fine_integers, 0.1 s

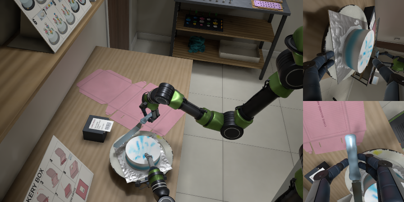R 622 -276 177, 5 -10 -99, -86 50 -9, 17, tips 0 -18 145, 12 17 145, -12 17 145. L 571 3 147, 37 -76 -54, 23 -48 84, 93, tips 0 56 145, 12 -54 147, -12 -54 146. Base. Camera 487 739 1221, 9 -73 -68, -98 -17 5
62240,-27608,17650,15568,-27158,1701,1733,0,-1773,14487,1151,1658,14549,-1152,1682,14541,57090,252,14729,20963,4828,2678,9277,0,5557,14514,1151,-5419,14671,-1152,-5440,14628,0,0,0

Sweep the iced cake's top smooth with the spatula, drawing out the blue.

64565,-28941,19259,15873,-27476,-499,239,0,120,13727,1151,47,13895,-1151,-25,13820,57032,196,14203,20902,4831,2639,10165,0,5560,14509,1151,-6291,14564,-1152,-6355,14571,4,3,1
